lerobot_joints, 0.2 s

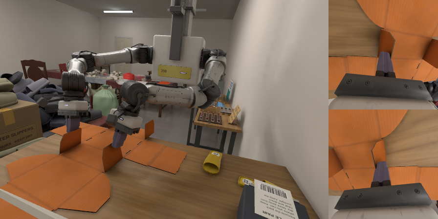R joints 78 38 -90 78 -102 63 -132, 658 -229 72, 27 14 -95, -8 -98 -17, 0. L joints 65 1 -59 54 50 -80 38, 679 -27 73, 24 -19 -95, -13 -98 16, 0. Torso joints 482. Base. Camera 1108 239 351, -92 -25 -30, -29 95 8
{"right_j1.pos": 77.7, "right_j2.pos": 37.9, "right_j3.pos": -89.9, "right_j4.pos": 77.9, "right_j5.pos": -102.4, "right_j6.pos": 63.3, "right_j7.pos": -132.0, "right_grip.pos": 0, "left_j1.pos": 64.9, "left_j2.pos": 1.0, "left_j3.pos": -59.2, "left_j4.pos": 54.3, "left_j5.pos": 50.4, "left_j6.pos": -79.6, "left_j7.pos": 37.8, "left_grip.pos": 0, "t1.pos": 482.0, "forward.pos": 0.0, "left.pos": 0.0, "turn_left.pos": 0.0}

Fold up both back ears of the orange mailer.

{"right_j1.pos": 76.0, "right_j2.pos": 36.1, "right_j3.pos": -89.0, "right_j4.pos": 76.8, "right_j5.pos": -101.7, "right_j6.pos": 60.7, "right_j7.pos": -131.9, "right_grip.pos": 0, "left_j1.pos": 63.9, "left_j2.pos": -1.3, "left_j3.pos": -58.4, "left_j4.pos": 51.8, "left_j5.pos": 50.7, "left_j6.pos": -76.5, "left_j7.pos": 37.1, "left_grip.pos": 0, "t1.pos": 482.0, "forward.pos": -0.1, "left.pos": 0.0, "turn_left.pos": 0.0}
